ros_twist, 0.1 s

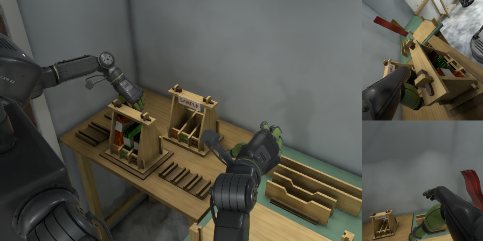R 474 -208 446, 36 76 -55, 92 -18 35, 96, tips 15 -12 123, 21 106 124, 4 106 125, -13 107 122, -28 104 102. L 532 423 145, 15 5 -99, -27 96 0, 17, tips 15 -25 125, 15 -70 126, 6 -44 74, -10 -40 66, -22 -38 60. Base. Camera -36 -686 1027, 46 65 -60, 80 -60 -4

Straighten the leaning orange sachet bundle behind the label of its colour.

right_twist: {linear: {x: 0.000, y: 0.000, z: 0.000}, angular: {x: 0.00, y: 0.00, z: 0.00}}
right_gripper: {position: 0.096}
right_thumb: {thumb_x: 0.000, thumb_y: 0.000, thumb_z: 0.000}
right_index: {index_x: 0.000, index_y: 0.000, index_z: 0.000}
right_middle: {middle_x: 0.000, middle_y: 0.000, middle_z: 0.000}
right_ring: {ring_x: 0.000, ring_y: 0.000, ring_z: 0.000}
right_little: {little_x: 0.000, little_y: 0.000, little_z: 0.000}
left_twist: {linear: {x: 0.000, y: 0.000, z: 0.000}, angular: {x: 0.00, y: 0.00, z: 0.00}}
left_gripper: {position: 0.002}
left_thumb: {thumb_x: 0.003, thumb_y: -0.074, thumb_z: -0.013}
left_index: {index_x: 0.004, index_y: 0.026, index_z: -0.012}
left_middle: {middle_x: 0.001, middle_y: -0.006, middle_z: -0.012}
left_ring: {ring_x: 0.000, ring_y: 0.000, ring_z: 0.000}
left_little: {little_x: 0.004, little_y: -0.005, little_z: -0.010}
cmd_vel: {linear: {x: 0.000, y: 0.000}, angular: {z: 0.00}}
